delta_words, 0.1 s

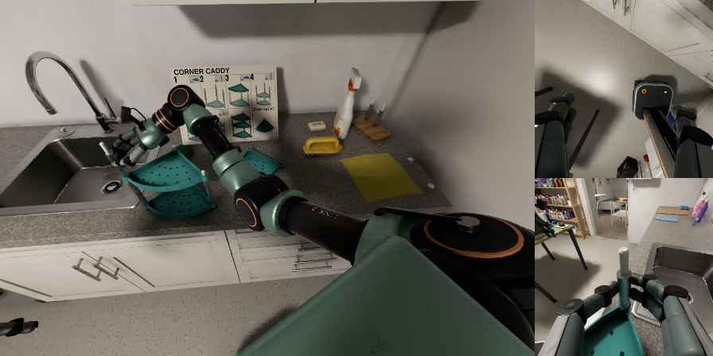R -389 376 402, -80 44 -40, -46 -4 89, 10, tips 0 -14 145, 12 14 146, -12 13 146. L -470 434 12, 0 100 0, 85 0 53, 126, tips 0 75 145, 12 -74 147, -12 -74 147. Base. Head -32 48. Camera 594, 0 74 67, 100 0 0

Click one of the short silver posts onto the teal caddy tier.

R right 1 away 1 tipaway 0 close 10t500511495i500491497m500491497 L away 1 B500500500 E500500
